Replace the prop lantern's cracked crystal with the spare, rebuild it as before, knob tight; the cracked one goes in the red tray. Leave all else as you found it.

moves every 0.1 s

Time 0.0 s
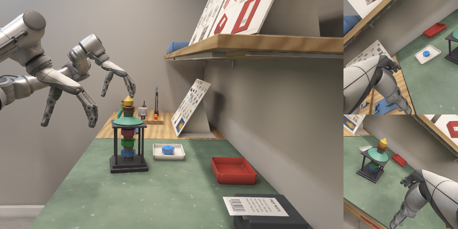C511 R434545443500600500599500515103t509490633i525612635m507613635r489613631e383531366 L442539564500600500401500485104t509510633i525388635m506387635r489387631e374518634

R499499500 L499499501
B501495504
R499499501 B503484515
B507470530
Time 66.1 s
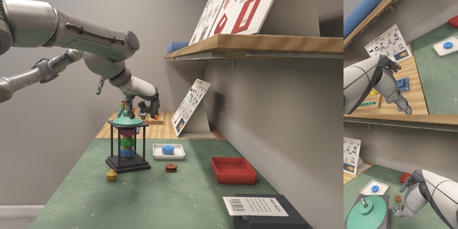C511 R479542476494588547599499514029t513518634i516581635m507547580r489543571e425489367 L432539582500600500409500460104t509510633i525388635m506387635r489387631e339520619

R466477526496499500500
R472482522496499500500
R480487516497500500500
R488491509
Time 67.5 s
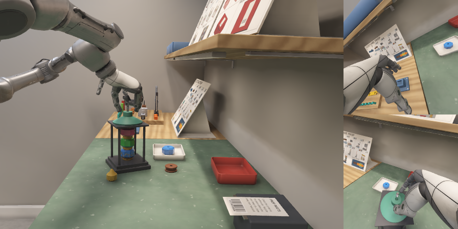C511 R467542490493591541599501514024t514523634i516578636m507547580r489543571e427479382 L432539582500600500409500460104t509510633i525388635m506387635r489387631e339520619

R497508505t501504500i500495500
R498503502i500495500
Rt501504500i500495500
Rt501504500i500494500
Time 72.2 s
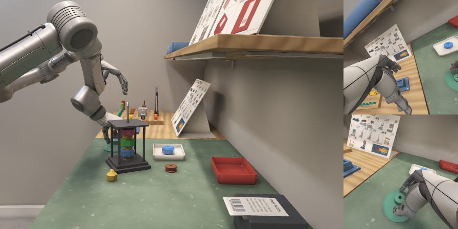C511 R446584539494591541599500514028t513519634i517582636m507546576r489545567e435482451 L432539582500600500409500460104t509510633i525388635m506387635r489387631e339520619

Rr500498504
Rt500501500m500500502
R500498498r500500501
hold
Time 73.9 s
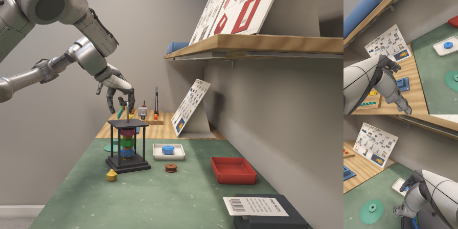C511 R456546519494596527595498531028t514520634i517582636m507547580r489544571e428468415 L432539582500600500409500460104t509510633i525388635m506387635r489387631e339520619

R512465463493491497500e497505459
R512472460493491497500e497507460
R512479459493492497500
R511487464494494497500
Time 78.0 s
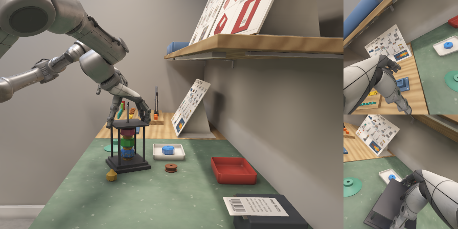C511 R466555493497599512588497546103t508484631i525611635m506609635r489610631e431477393 L432539582500600500409500460104t509510633i525388635m506387635r489387631e339520619

Rt500509502i500495501m500499500r500497500
Rt500515504i499492502m500497500
Rt500519505i499490502m500496500r500497501
Rt500517504
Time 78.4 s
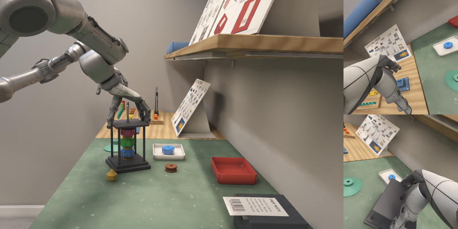C511 R466555493497599512588497546103t508486631i525609635m507609635r489610631e431477393 L432539582500600500409500460104t509510633i525388635m506387635r489387631e339520619

Rt500517504m500496501
Rt500517504i500491502
Rt500517504
Rt500517504
R499497499t500517504
R499492499t499517504
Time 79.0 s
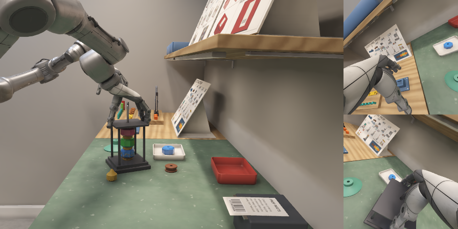C511 R466555493497599512589497546103t508486632i525609635m507609636r489609631e431477393 L432539582500600500409500460104t509510633i525388635m506387635r489387631e339520619

R499483500501500499500t499517504
R499474500t499517504r500497501
R499466499t499517504
R499460499t499517503
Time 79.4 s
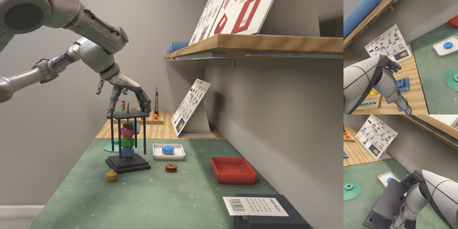C511 R466545493498599512589496546103t508486632i525609635m507609636r489610631e429476391 L432539582500600500409500460104t509510633i525388635m506387635r489387631e339520619

R499461499t499517503e492493497
R500467498t499517503e493494499
R504476491t499516503e496499494
R509486480t499516503i499490502m500495500e498506485
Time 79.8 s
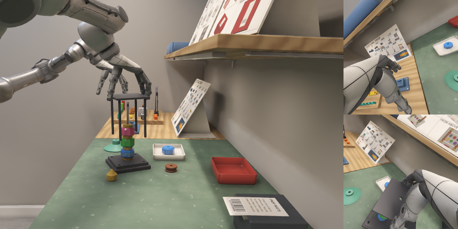C511 R467531492498599512589496546103t508487632i525610635m507609636r489610631e425473388 L432539582500600500409500460104t509510633i525388635m506387635r489387631e339520619

R514493469t499515503e498511477
R517497462t498515503e497516472
R518500459t498515503e495517472
R518501458500502500500t498516503
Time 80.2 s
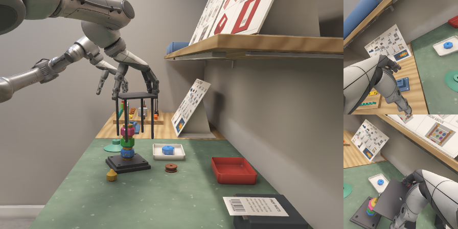C511 R474530477498599513588496546103t508487632i525609635m507609636r489610631e424479376 L432539582500600500408500460104t509510633i525388635m506387635r489387631e339520619

R517502456500504500500t498516503m500496500
R514505452500507500500t498516503
R512508449499511500500t498516503
R511509447499513500500t498515503e485513475
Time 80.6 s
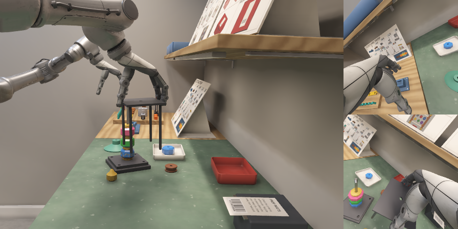C511 R482532457499599513593496537103t508487632i525610635m507609635r489610631e419487363 L432539582500600500408500460104t509510633i525388635m506387635r489387631e339520619

R512508447499515500500t498515503
R512507447499516500500t498515503
R513507447499516500500t498515503
R514507447499516500500t498515503
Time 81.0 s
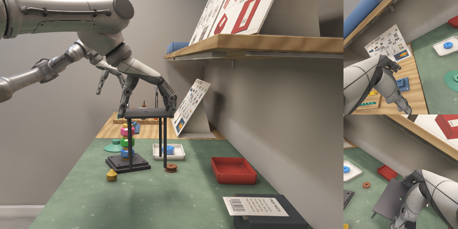C511 R488536434502599513599496515103t508487632i525609635m507609635r489610631e412495352 L432539582500600500409500460104t509510633i525388635m506387635r489387631e339520619

R514508447499514500500t497516503
R513509447499512500500t497515503
R513512448499510499500t497515503
R514515450499508499500t497515503
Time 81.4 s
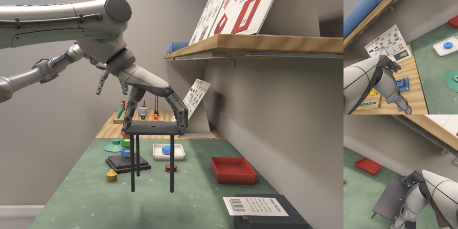C511 R495540414503599512600497499103t508487632i525609635m507609635r489610631e407503344 L432539582500600500409500460104t509510633i525388635m506387635r489387631e339520619

R513516454499505500500t497516503
R511516460500504500500t497516503
R508515470500503499500t497516503
R504515481t497515503
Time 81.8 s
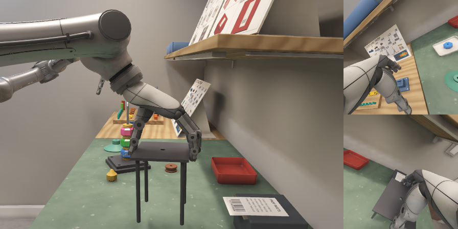C511 R501548394505599512600497491103t508487632i525609635m507609635r489610631e403509340 L432539582500600500409500460104t509510633i525388635m506387635r489387631e339520619

R501514490499501500500t497515503
R500511497t497515503
R499507500t497515503
R498503501t497515503
